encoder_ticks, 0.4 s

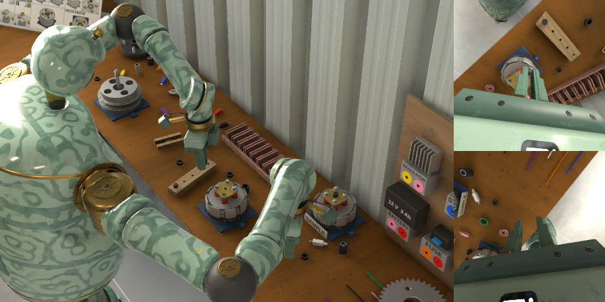R joints 107 82 -96 118 -124 111 44, 401 -403 151, -1 0 -100, -71 -71 0, 26. L joints 116 4 -106 100 130 -88 68, 403 -44 143, 0 0 -100, 76 65 0, 8. Torso joints 288. Base. Camera -287 -1234 1363, 41 64 -65, 82 -57 -4
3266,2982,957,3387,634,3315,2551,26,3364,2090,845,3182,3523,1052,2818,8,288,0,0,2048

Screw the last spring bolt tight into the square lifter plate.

3266,2982,957,3386,635,3314,2551,26,3454,1979,751,3087,3610,1176,3317,0,288,0,0,2048
